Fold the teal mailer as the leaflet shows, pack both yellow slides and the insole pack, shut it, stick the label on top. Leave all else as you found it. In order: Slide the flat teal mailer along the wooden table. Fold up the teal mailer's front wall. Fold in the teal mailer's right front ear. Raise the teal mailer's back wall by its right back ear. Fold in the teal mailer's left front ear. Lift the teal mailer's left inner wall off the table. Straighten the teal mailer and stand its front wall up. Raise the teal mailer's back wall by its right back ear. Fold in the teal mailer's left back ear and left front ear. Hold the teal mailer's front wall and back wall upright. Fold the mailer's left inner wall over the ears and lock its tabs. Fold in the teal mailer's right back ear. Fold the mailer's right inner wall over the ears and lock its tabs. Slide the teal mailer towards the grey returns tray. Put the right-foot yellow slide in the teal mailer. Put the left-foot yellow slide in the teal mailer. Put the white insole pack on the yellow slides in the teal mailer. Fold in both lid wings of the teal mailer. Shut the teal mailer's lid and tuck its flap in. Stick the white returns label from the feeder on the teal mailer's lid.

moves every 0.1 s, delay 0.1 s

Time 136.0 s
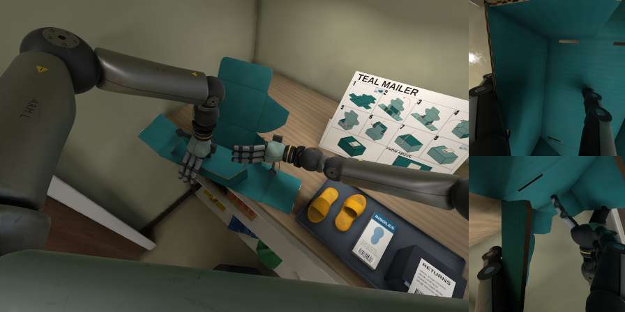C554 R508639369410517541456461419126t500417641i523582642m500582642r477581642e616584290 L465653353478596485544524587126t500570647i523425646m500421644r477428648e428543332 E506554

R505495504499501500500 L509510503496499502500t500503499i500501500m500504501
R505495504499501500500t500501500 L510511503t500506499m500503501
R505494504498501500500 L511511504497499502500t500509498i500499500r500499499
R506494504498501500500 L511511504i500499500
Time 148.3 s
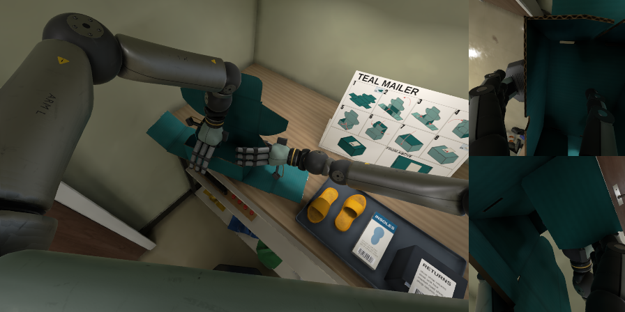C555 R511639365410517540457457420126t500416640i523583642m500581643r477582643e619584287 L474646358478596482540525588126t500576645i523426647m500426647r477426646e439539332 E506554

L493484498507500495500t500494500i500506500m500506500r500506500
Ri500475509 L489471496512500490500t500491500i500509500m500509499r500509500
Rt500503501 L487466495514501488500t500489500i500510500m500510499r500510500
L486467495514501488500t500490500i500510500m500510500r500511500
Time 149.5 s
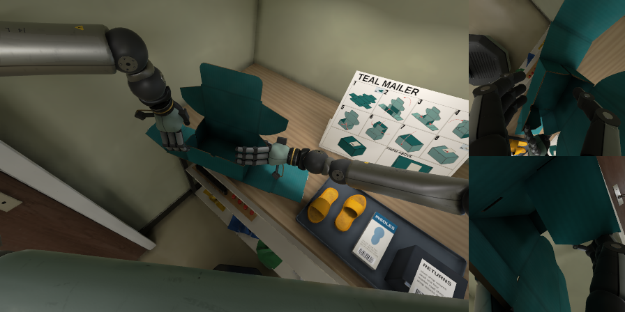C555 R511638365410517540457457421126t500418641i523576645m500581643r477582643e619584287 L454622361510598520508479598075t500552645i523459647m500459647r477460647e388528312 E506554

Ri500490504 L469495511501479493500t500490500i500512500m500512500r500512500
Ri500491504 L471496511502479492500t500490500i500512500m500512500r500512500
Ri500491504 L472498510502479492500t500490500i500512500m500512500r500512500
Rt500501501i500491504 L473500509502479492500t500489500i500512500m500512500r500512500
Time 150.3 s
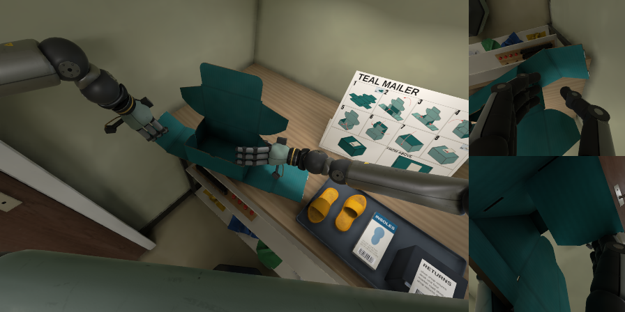C555 R511639365410517540456458421126t500416640i523581643m500581643r477582643e619584287 L431623369518592535444480581030t500530645i523482647m500482647r477482647e369538294 E506554

Rt500503501 L482523497512487486500t500496499i500503499m500503499r500503499
L484526496512487486500t500491497i500506498m500506498r500506498
L484529495512486486500t500497500i500500499m500500499r500501500
L486529496512486486500t500498500i500501500m500501500
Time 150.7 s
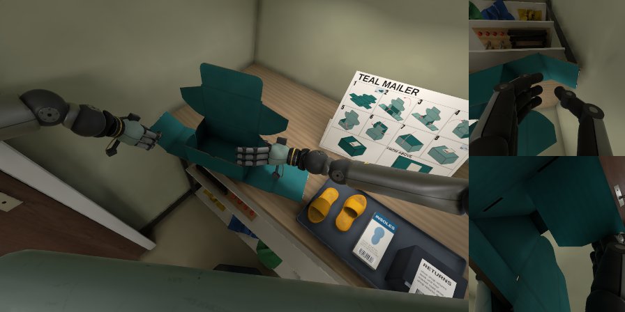C554 R511639365410517540456458421126t500417641i523582642m500581643r477582643e619584287 L424633369526580554425481564016t500520644i523486646m500486646r477486646e360548278 E506554

L486530496513486486500t500493498i500502499m500502499r500502499
L486530496513487486500t500500501i500498501m500498501r500498501
L485530495512487486500t500499501
L487531495512487486500t500501501r500497501e504518507
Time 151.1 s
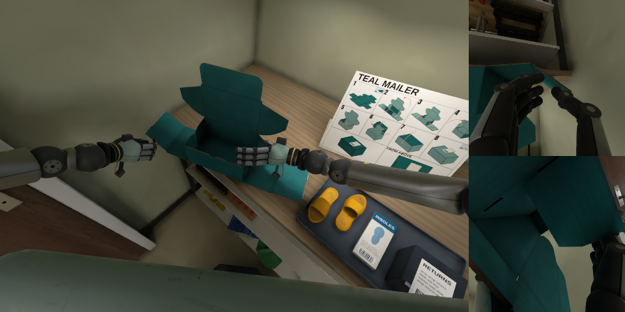C554 R511639365410517540456458420126t500417641i523582642m500581643r477582643e619584287 L418646368527563572411489543013t500517644i523486646m500486646r477486646e357555269 E506554

Rt500501501i500488506 L490533497512487487500e508525517
L494537500510489489500
L500543505506494494500
Rt500502501i500487506 L504544507
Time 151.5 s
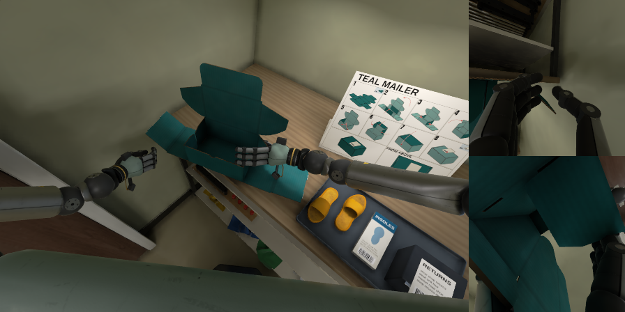C554 R511639365410517540456458421126t500416640i523583641m500581643r477582643e619584287 L413660368523548585403500526016t500518645i523484647m500484647r477484647e360564275 E506554

L504527505
Ri500486507 L502508501
hold
Ri500485507
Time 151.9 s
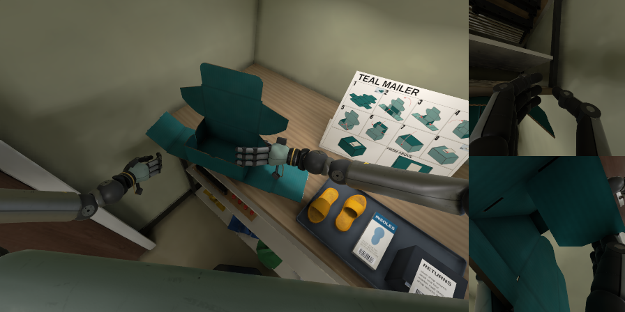C555 R511639365410517540456458421126t500417641i523583642m500581643r477582643e619584287 L414670369523547585403500526016t500518645i523484647m500484647r477484647e365573282 E506554

hold
hold
L501500501
Ri500485506 L502499501
L501499500
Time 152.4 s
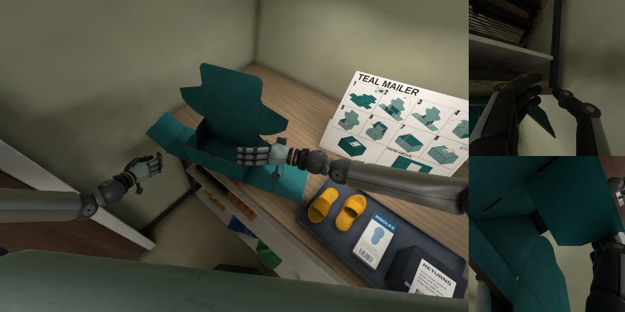C554 R511639365410517540456458421126t500417641i523582642m500581643r477582643e619584287 L414670370523547585403500526016t500518645i523484647m500484647r477484647e365573283 E506554

hold
Ri500487505
hold
L505500506
Ri500488505 L512500517500499500500
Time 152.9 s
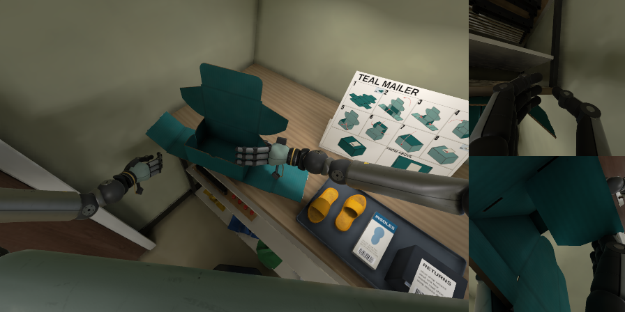C554 R511639365410517540456458421126t500417641i523580643m500581643r477582643e619584287 L415670370523547585403500526016t500518645i523484647m500484647r477484647e365573283 E506554

Ri500489505 L515493520
L512482514499500500500
Ri500489505 L508472506497502501500t500504500i500496500m500496500r500496500e492479497
Ri500489505 L508466502496503501500t500507500i500493500m500493500r500490500
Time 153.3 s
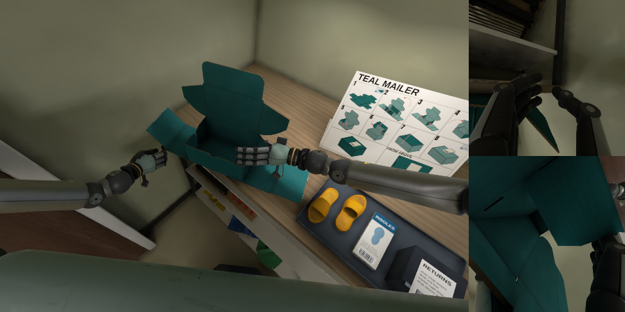C555 R511639365410517540456458421126t500417640i523581642m500581643r477582643e619584287 L420666377522548585403500525016t500518645i523484647m500484647r477486646e367573285 E506554

L509466502493504502500r500488500
L511466502488504503500t500502500i500499500m500499500r500491501
L512466503485504504500t500501500i500499500m500499500r500491501
Rt500503502i500489505 L512467503485505505500t500504500i500496500m500496500r500490501
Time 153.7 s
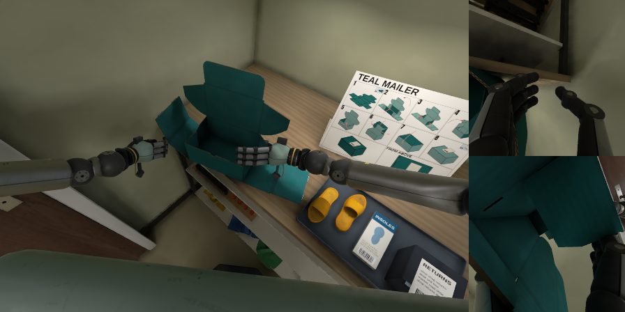C554 R511639366410518541456458421126t500416640i523581642m500581643r477582643e620584287 L423651378525559577405500531027t500523645i523479647m500479647r477478646e362562281 E506554

L513471501484505506500t500508500i500492500m500492500r500487500
L516475500484503506500t500511500i500489500m500489500r500484499
L519478500484503506500r500486499
Rt500504502 L519480500484503507500t500502500i500499500m500496500r500501500e518482535
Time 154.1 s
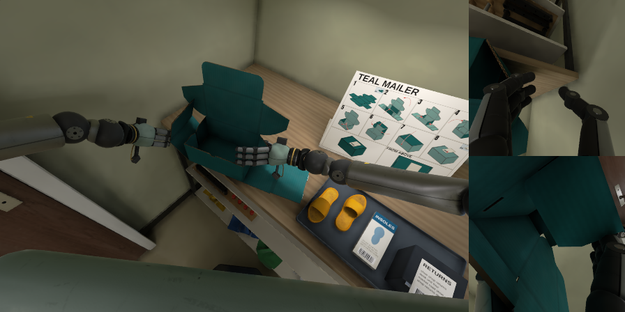C554 R511639365410517541456458421126t500416640i523581642m500581643r477582643e619584287 L429640378524576560407500537040t500530645i523471647m500472647r477464646e362555284 E506554

L519479501484503507500t500502500i500498500m500496500e523480538
L521479501484503506500t500504500i500494500m500495500r500504501e527480539
L525483500484503507500t500508500i500488500m500492500r500497500
L530486499484503508500t500509500i500486499m500492500r500494500
